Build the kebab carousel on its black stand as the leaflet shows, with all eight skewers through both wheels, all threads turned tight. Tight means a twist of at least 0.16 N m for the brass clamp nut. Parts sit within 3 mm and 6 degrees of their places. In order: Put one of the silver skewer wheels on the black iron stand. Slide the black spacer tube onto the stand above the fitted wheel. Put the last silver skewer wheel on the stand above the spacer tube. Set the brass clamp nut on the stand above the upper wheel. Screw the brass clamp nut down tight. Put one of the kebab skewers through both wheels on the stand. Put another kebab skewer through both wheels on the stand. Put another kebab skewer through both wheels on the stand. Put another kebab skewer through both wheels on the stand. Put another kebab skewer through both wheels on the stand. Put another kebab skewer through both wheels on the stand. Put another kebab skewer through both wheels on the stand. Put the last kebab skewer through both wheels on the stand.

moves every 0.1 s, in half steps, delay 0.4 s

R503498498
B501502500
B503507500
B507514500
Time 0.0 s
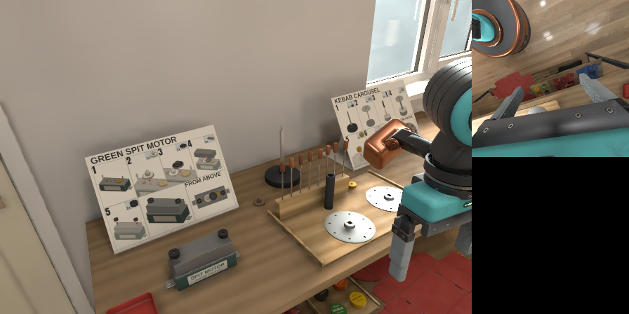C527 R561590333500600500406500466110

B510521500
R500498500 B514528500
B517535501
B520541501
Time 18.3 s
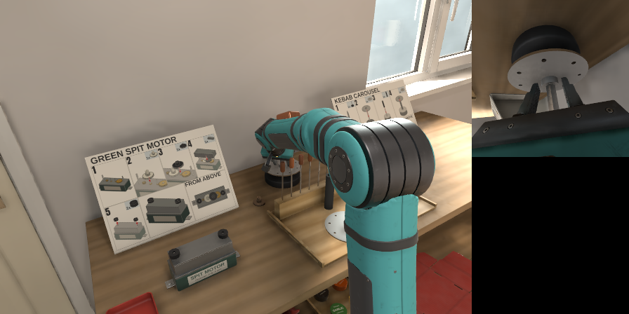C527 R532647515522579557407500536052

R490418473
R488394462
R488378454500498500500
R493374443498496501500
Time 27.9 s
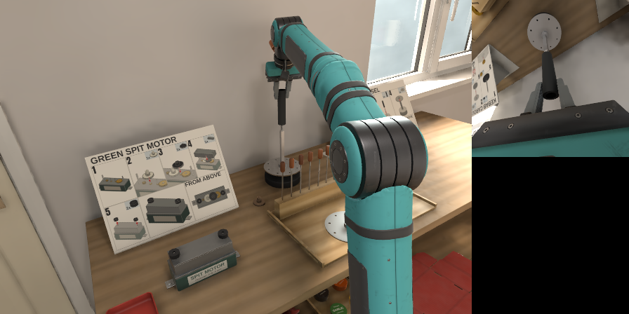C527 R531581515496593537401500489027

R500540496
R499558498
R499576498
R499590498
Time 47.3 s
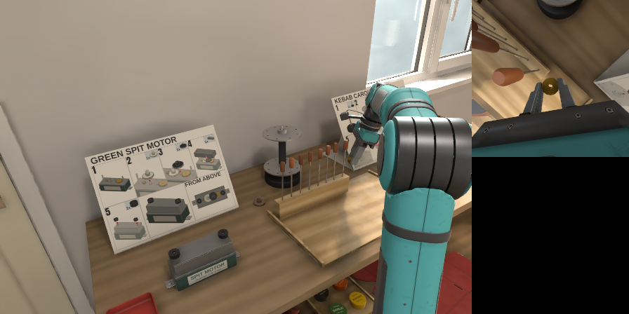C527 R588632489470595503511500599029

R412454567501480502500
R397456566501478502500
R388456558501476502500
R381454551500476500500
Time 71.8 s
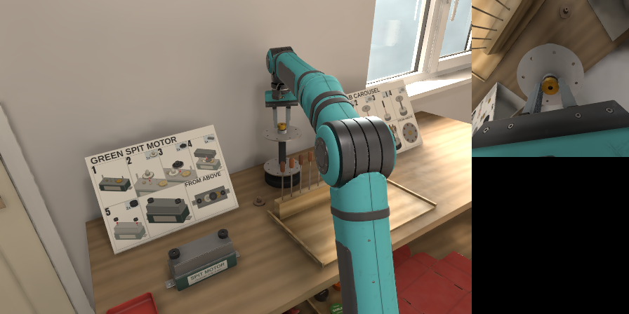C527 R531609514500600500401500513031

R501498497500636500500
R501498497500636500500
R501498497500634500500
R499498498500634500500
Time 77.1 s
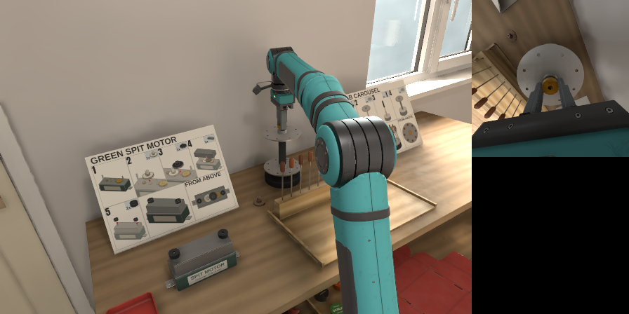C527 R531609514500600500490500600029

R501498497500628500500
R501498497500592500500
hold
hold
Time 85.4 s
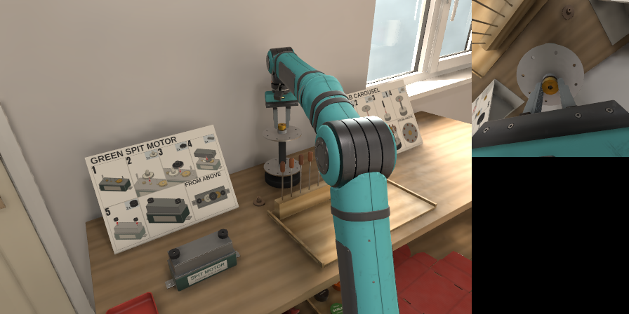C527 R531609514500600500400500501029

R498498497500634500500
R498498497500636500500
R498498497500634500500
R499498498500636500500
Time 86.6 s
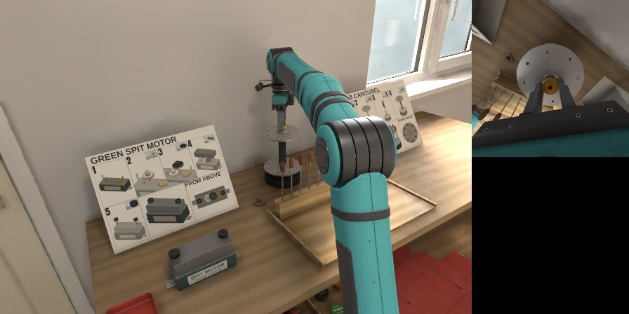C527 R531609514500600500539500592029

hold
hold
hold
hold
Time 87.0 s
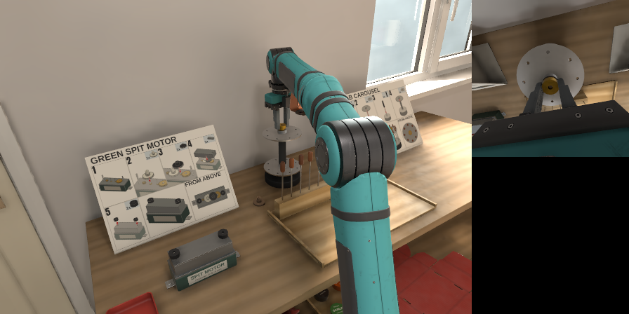C527 R531609514500600500590500543029

R499498498500500500513
hold
hold
R500496496
R500496496500476500500
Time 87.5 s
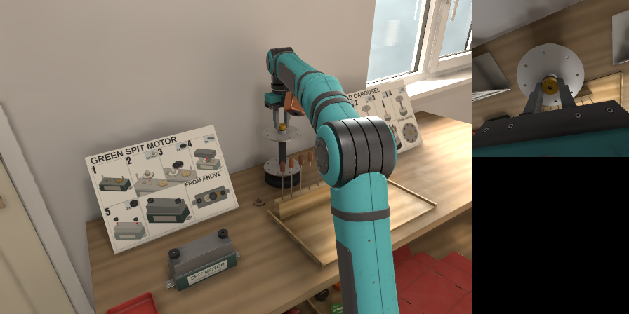C527 R531609514500600500593500537029

R500496496500434500500
R499496498500394500500
R499498498500372500500
R499498498502366499500
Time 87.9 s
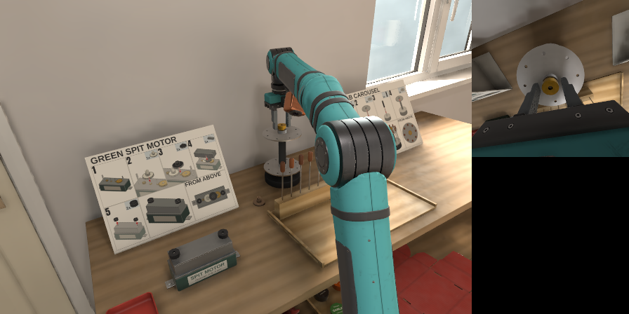C527 R531609514500600500593500537042

R500498496502366499500
R500496496502366499500
R498496497500366500500
R499496498500364500500
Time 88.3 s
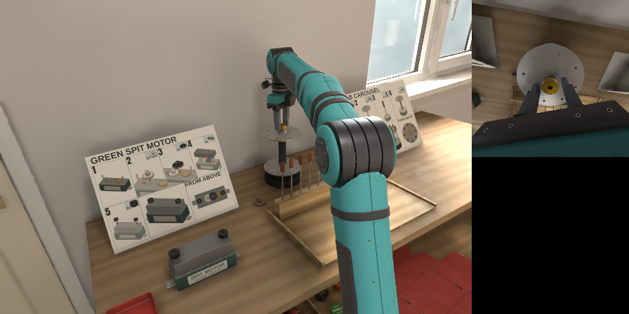C527 R531609514500600499558501582042

R499498498500364500500
R501498497502364499500
R500498496503366501500
R498496497501388502500
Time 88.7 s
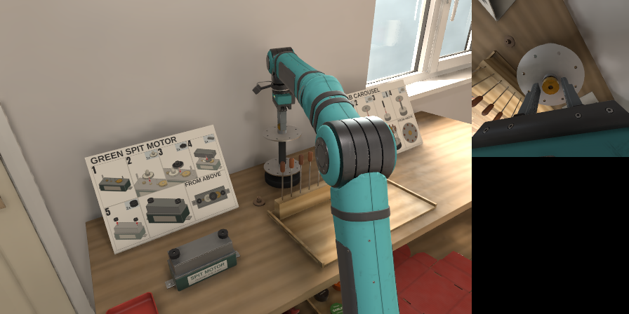C527 R531609514500600500484500599042

R499496498500430500500
hold
hold
R500498496501500502460
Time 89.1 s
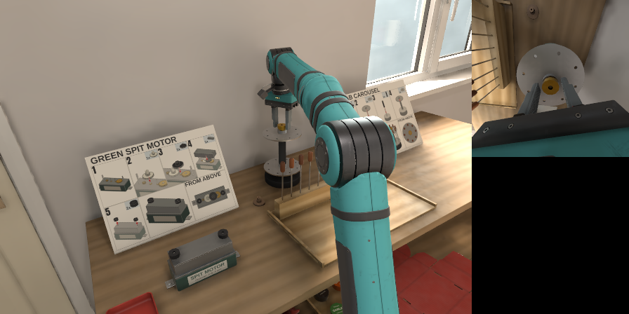C527 R531609514500600500419500558042

R500498496501500502460
R498498497500500500468
hold
R498496497500524500500
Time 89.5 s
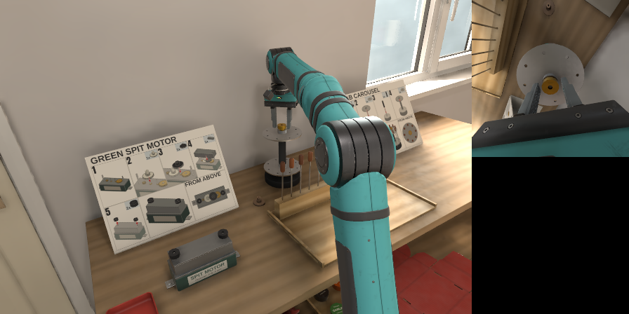C527 R531609514500600500408501539041

R499498498500566500500
R501498497500606500500
R501498497500626500500
R501498497500632500500
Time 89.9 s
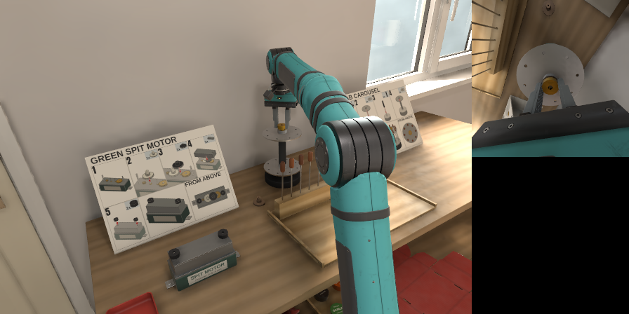C527 R531609514500600500408500540029

R499498498500634500500
R498498497500636500500
R498498497500636500500
R498498497500636500500
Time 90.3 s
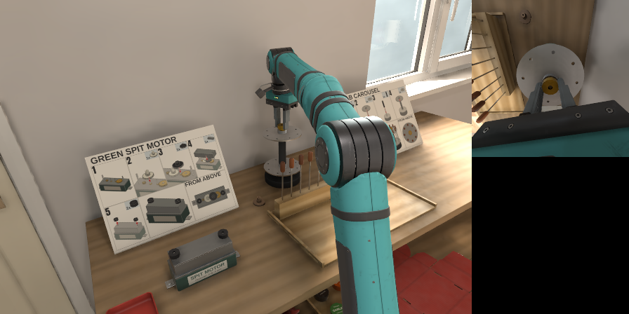C527 R531609514500600500445500583029

R499498498500636500500
R499498498500636500500
R501498497500634500500
R499498498500612500500
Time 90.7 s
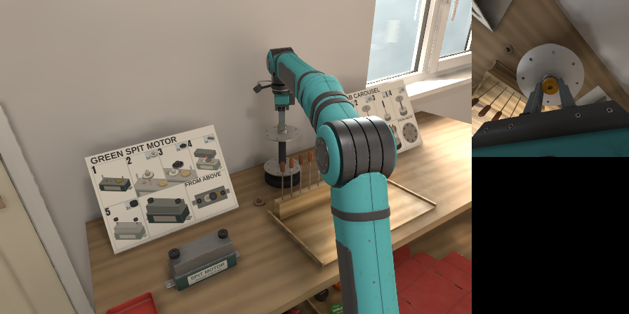C527 R531609514500600500520500598029

R499498498500570500500
hold
hold
hold
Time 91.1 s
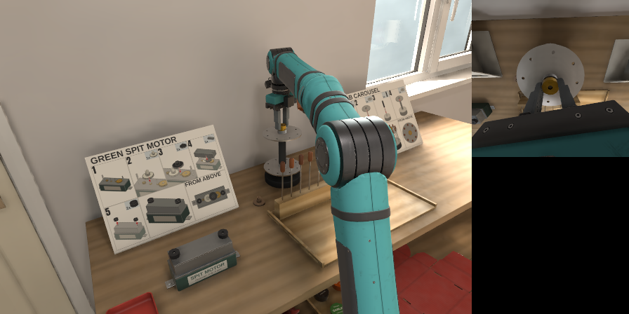C527 R531609514500600500583500556029

hold
R499496498500500500513
hold
hold
R500498496
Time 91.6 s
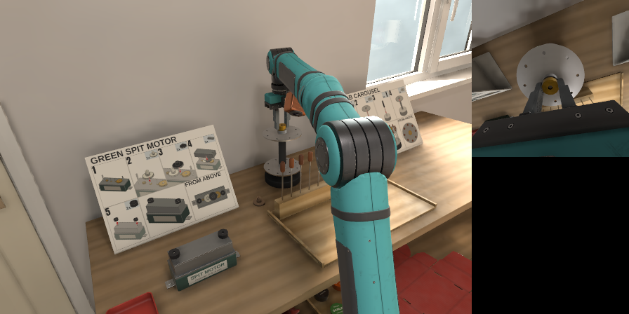C527 R531609514500600500593500537029

R500498496500492500500
R500498496500456500500
R499496498500414500500
R499496498500382500500
R499496498502370499500
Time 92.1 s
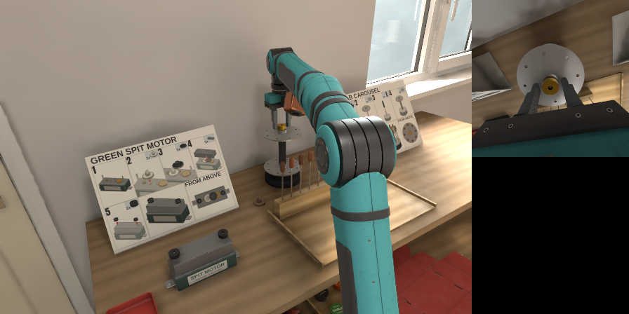C527 R531609514500600500593500537042

R501498497502366499500
R500498496502366499500
R498498497500366500500
R498496497500372500500
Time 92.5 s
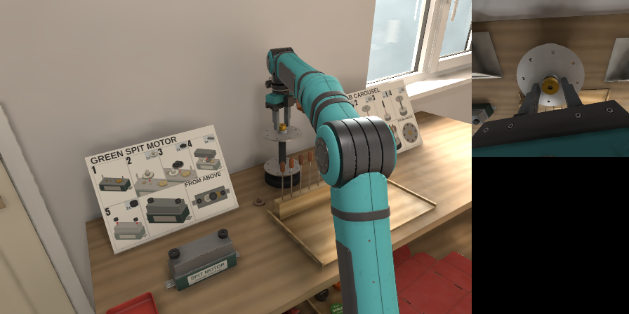C527 R531609514500600500572501569042

R499496498502408499500
R499496498502450499500
hold
R499498498500498500460
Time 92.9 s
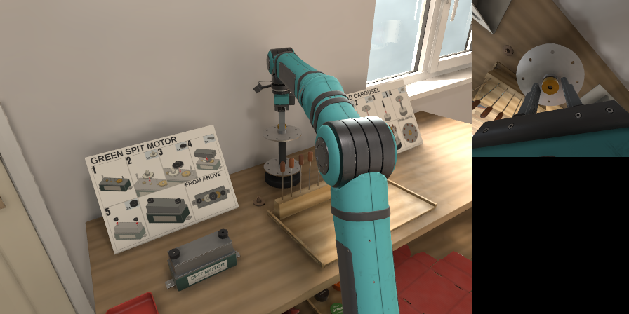C527 R531609514500600500503500600042

R501498497500500500460
R501498497500500500464
hold
R499498498500508500500
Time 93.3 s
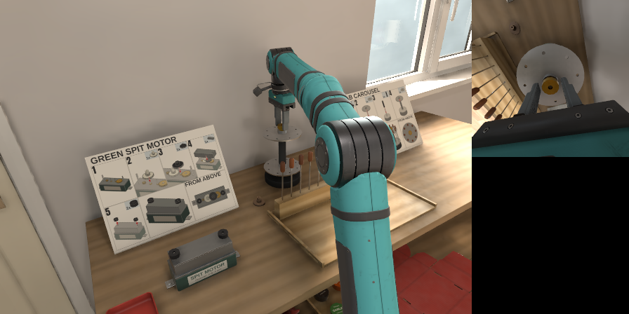C527 R531609514500600500463500593042

R499498498500546500500
R499498498500588500500
R499498498500608500500
R501498497500604500500
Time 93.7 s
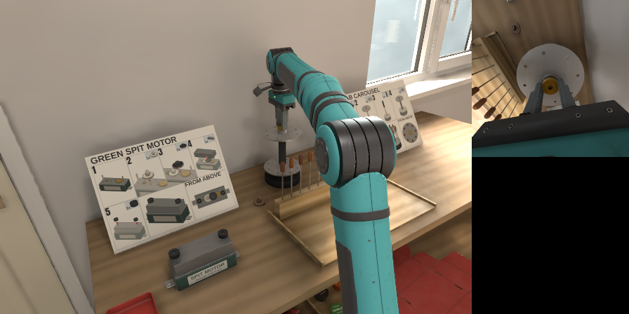C527 R531609514500600500463500593029

R501498497500588500500
R501498497500574500500
R501498497500562500500
R499498498500554500500
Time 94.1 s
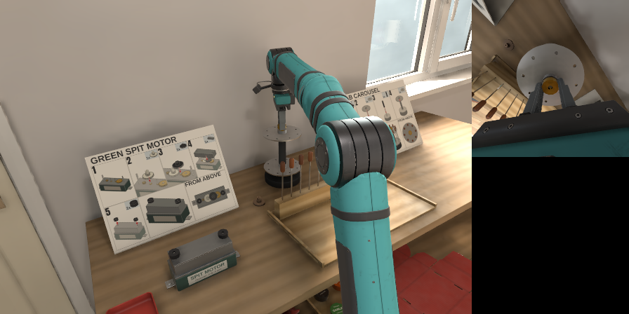C527 R531609514500600500508500600029

R499498498500544500500
R498498497500538500500
R499498498500528500500
R501498497500522500500
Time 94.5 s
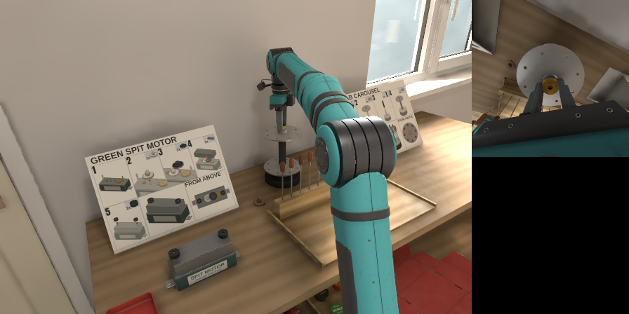C527 R531609514500600500548500588029

hold
hold
hold
hold
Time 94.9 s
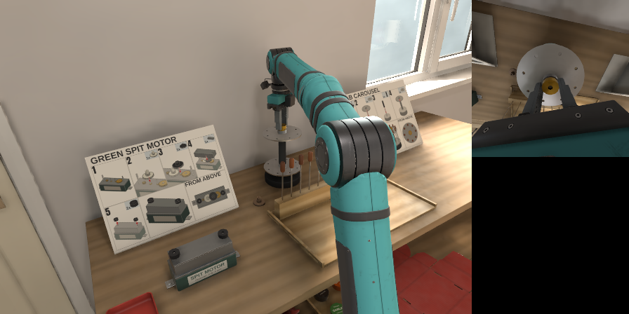C527 R531609514500600500564500577031

R499498498502504499513
hold
hold
R498496497500500500500
R500488496
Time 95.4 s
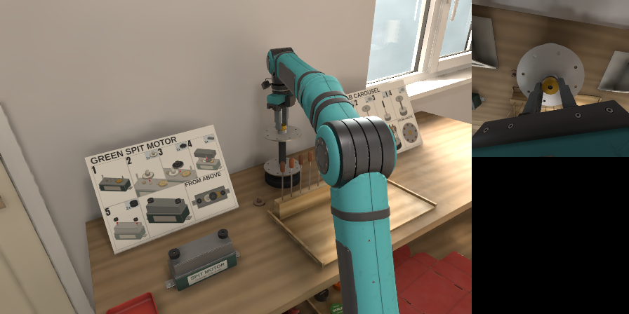C527 R531609514500600500566500575031

R500472496
R503458493500496500500
R508448490499488498500
R516452483498480497500
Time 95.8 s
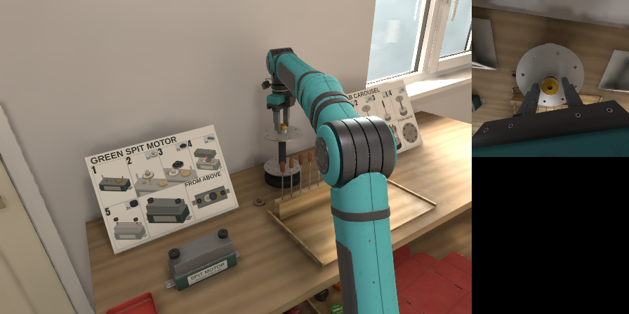C527 R531609514500600500567500574044

R524468478497470495500
R530482472496462493497
R535492469496456493500
R535496466496454490500
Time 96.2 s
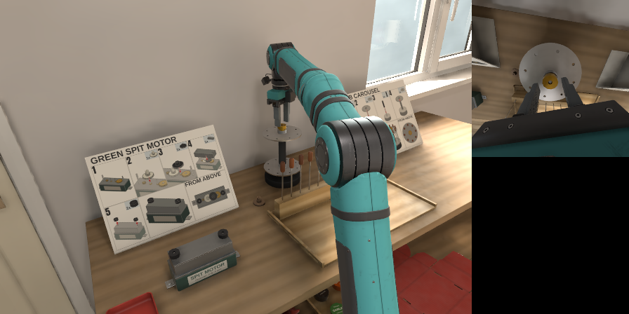C527 R532604513500600500566500576044

R537496465496454490500
R537498465498454489500
R538496467499454491500
R538496467499454491497
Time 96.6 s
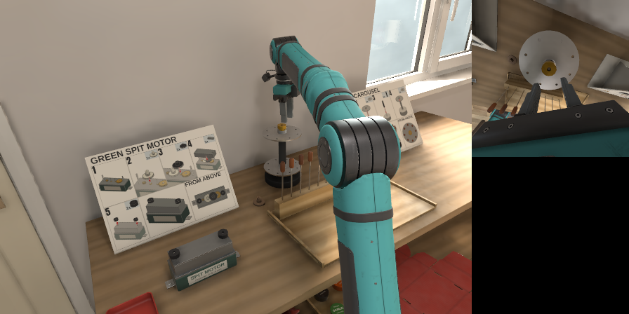C527 R536601510504600498549500587041

R538496470499454491500
R538498470499454491500
R538496470501454490500
R537496468501454490500
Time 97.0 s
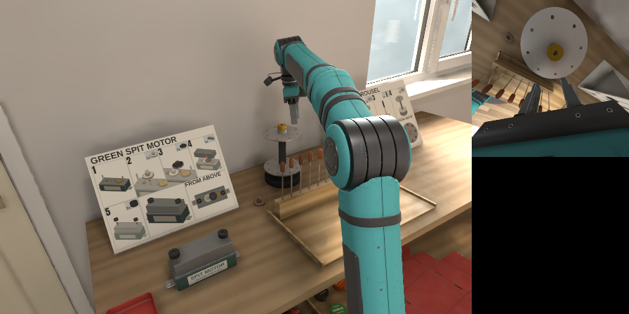C527 R543601505509600498524500597041

R537496468503454489500
R536498471504454491497
R536498471504454491500
R536496471504454491500
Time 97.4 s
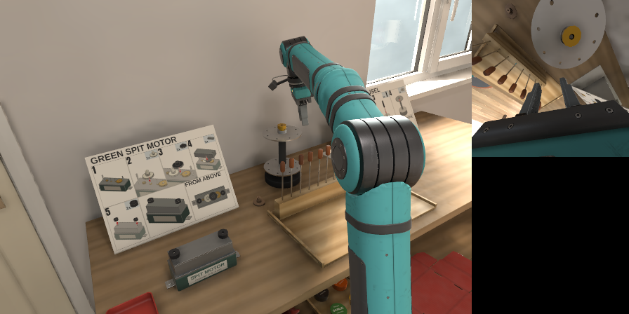C527 R549600500514599501497500600038

R536496471504454491500
R536496471506454491500
R536496471506454491500
R535496469507454493497
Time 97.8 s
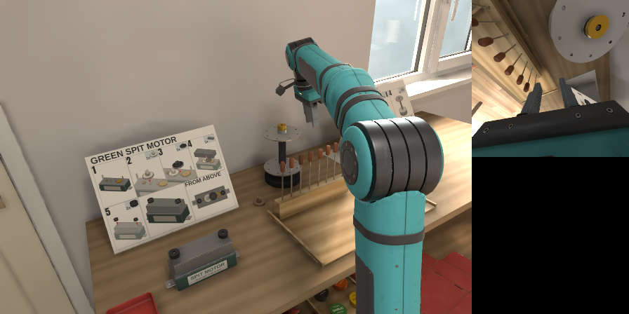C527 R556600495519598507470499596035

R536496471507454493500
R534496472507454493500
R534496472507452493500
R533496470507452493500
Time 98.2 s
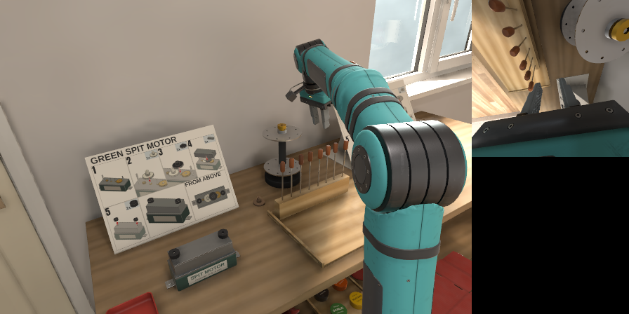C527 R562600491521597514446499584035

R533496470508454495500
R531496471510454496497
R531496471508454497500
R531500474508454497500
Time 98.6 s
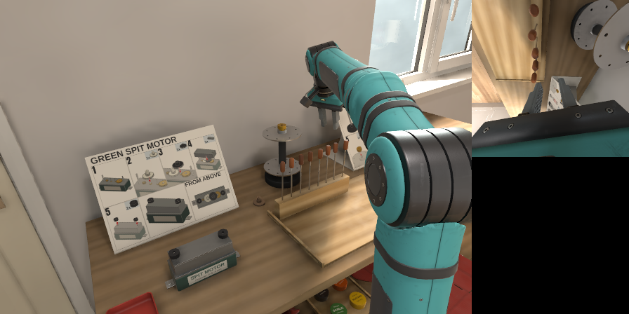C527 R568600486519595523425499566032

R532504475508456497500
R527514483508462497500
R522526491506468499500
R515530498504478500500
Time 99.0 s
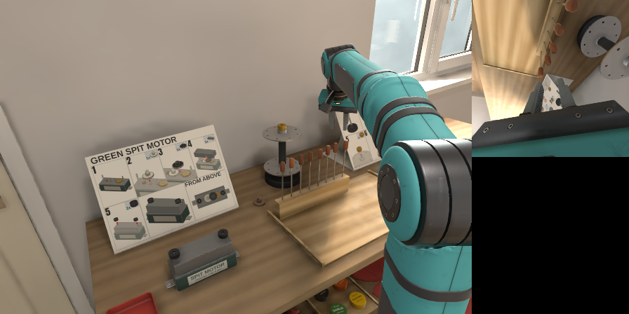C527 R573600482514594532410498543029

R509528504
R505518504
R501510502502498499500
hold
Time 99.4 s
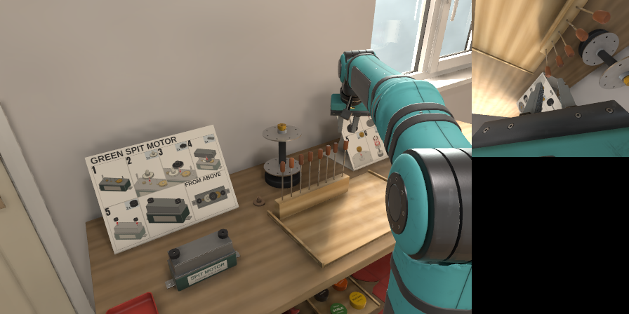C527 R578602479507592538402498521029

hold
hold
hold
R500508504
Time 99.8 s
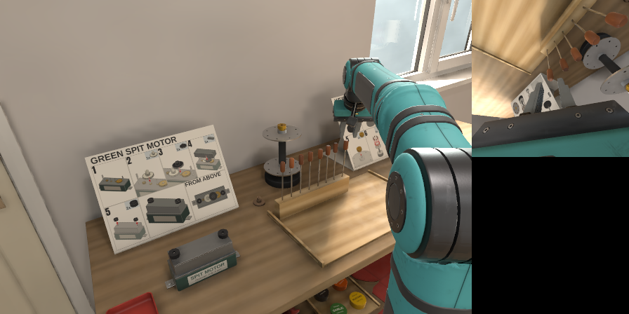C527 R580606480505592540401498516029

R501522509
R502540518
R503548520
R502544518
R501532513
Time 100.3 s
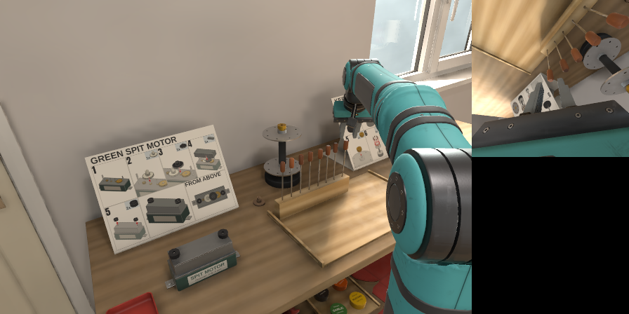C527 R580607480505591540401498515029

R500520507
hold
hold
hold
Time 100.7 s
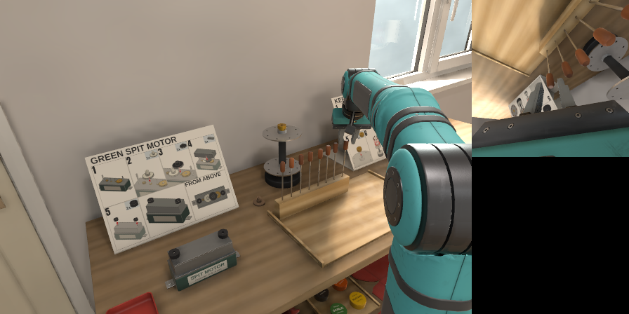C527 R580614484505591540401498515029

R499498498501500502471
hold
hold
hold
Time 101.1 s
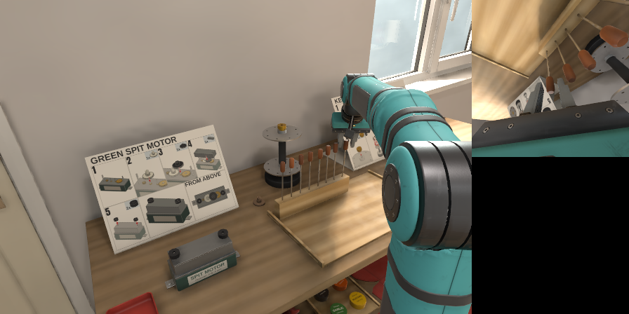C527 R580617485505591540401498515029

hold
hold
R500480496
R500460496
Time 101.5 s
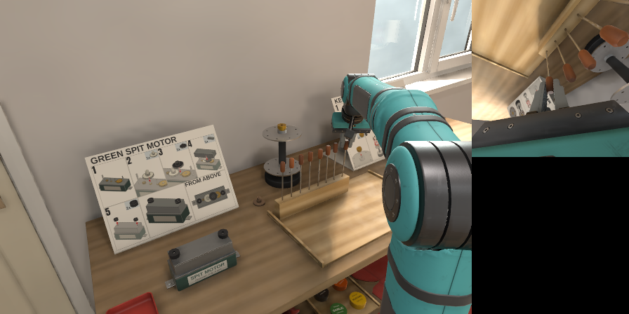C527 R580617485504591540401498515014

R501428497
R501402497
R501378497
R499364498
R488362507499502498500
R473368521499506498500
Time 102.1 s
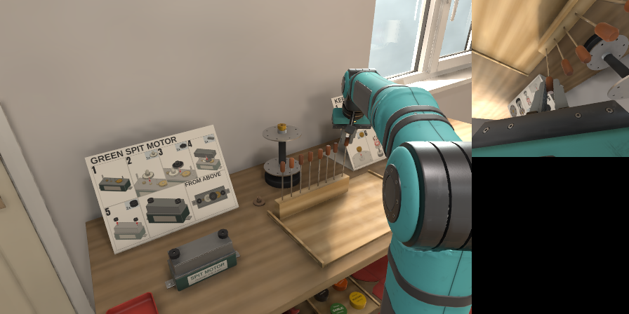C527 R580612485504591540401498515014

R448386542499508498500
R427406560500510500500
R409428573500512500500
R400442578502514499500
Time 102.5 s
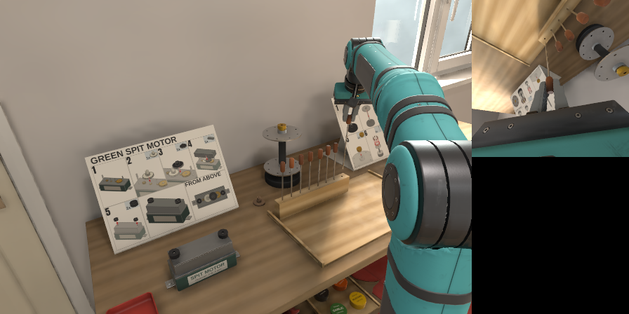C527 R580592485504591540401498515014

R397448581502514499500
R397450581502514499500
R397452581500514500500
R396452583499516498500
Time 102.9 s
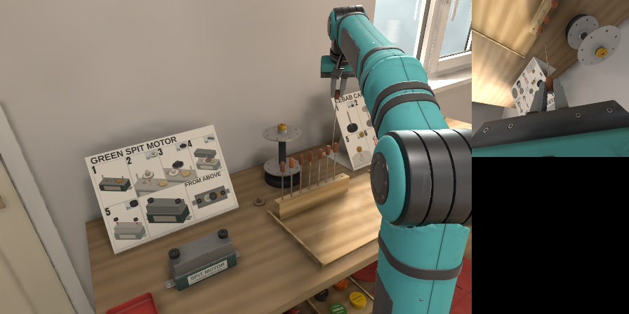C527 R570575494507592539402499521014

R396452583499514498500
R398454582499514498500
R404464576500514500500
R413478568500512500500
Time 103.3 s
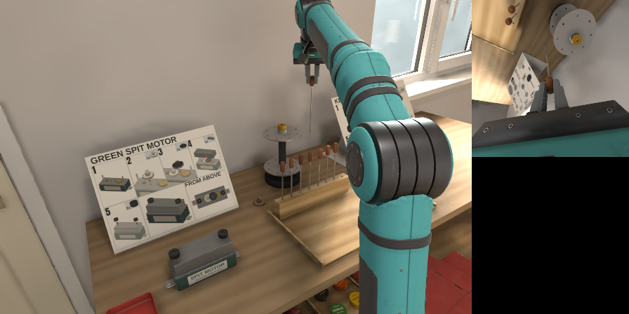C527 R554566507511592539404499529014

R433506551500510500500
R455530533
R477538516
R489530505
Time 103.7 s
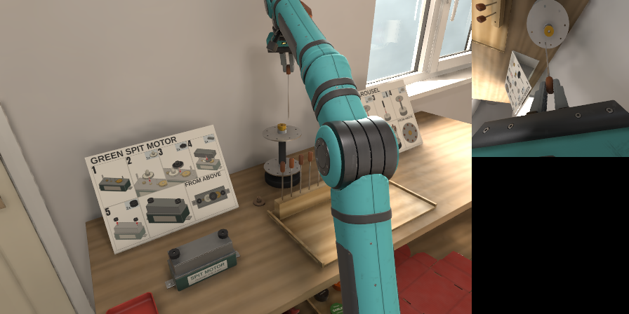C527 R539560520515592537407500536014

R496518500
R497510499
hold
hold
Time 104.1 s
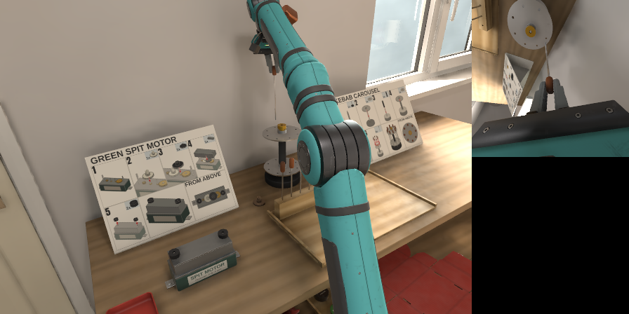C527 R527562529517592536409500541014

hold
hold
R500508496
R499518494502502499500
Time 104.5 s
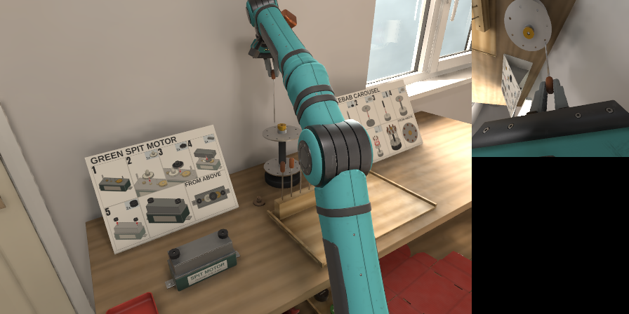C527 R527565529517592536409500541014

R499526494
R499526494
R498518497
R499512498
R499504498
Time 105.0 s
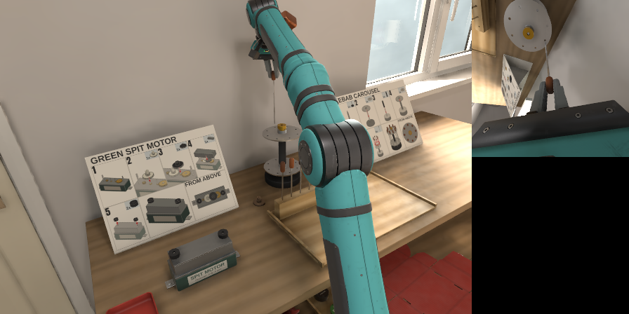C527 R527567529517592536409500541014

hold
hold
hold
hold
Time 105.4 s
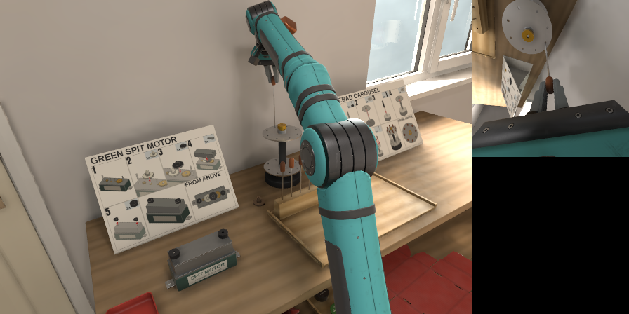C527 R527570529517591537409500542014

R501516497
R501536497
R501570497
R498594497
R498614497500498500500
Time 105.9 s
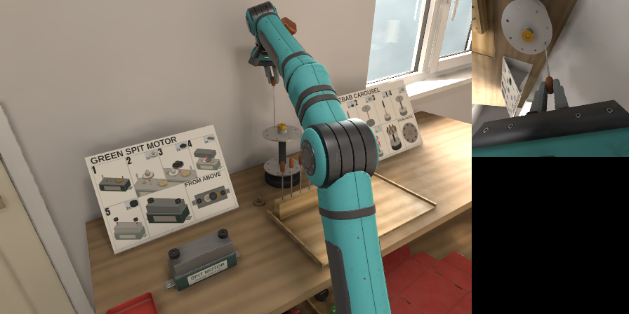C527 R527571529517591537409500542014

R498620497
R501610497
R500592496
R500570496
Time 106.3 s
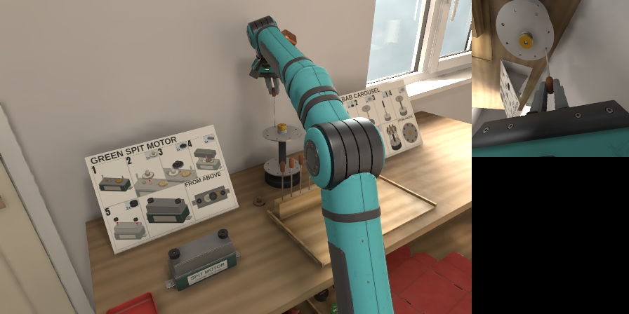C527 R527583529517591537409500542014

R500556496
R501546497
R501540497
R499528498
